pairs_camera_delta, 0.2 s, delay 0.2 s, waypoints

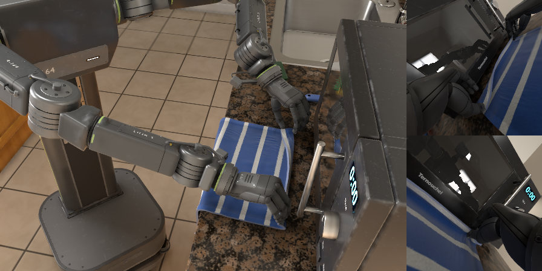R 159 145 753, 61 72 33, 71 -32 -63, 0, tips 13 34 105, 18 42 105, 3 39 106, -10 38 103, -23 40 91. L 209 -21 927, 22 87 44, -64 -21 74, 28, tips 12 -18 104, 18 -59 105, 3 -59 105, -11 -59 102, -23 -60 92. Camera 1545, 2 -74 -67

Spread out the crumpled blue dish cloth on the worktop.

R: position x=+0 y=-1 z=+0 rotation rx=-0.1 ry=+0.0 rz=+0.0 grip=+1 thumb thumb_x=+6 thumb_y=+41 thumb_z=-29 index index_x=-4 index_y=-25 index_z=-15 middle middle_x=+2 middle_y=-13 middle_z=-8 ring ring_x=+0 ring_y=+1 ring_z=+0 little little_x=+0 little_y=+0 little_z=+0 | L: position x=-28 y=-13 z=-15 rotation rx=-2.3 ry=+5.9 rz=+3.0 grip=-2 thumb thumb_x=+0 thumb_y=-2 thumb_z=+0 index index_x=+0 index_y=+0 index_z=+0 middle middle_x=+0 middle_y=+0 middle_z=+0 ring ring_x=+0 ring_y=+0 ring_z=+0 little little_x=+0 little_y=+0 little_z=+0
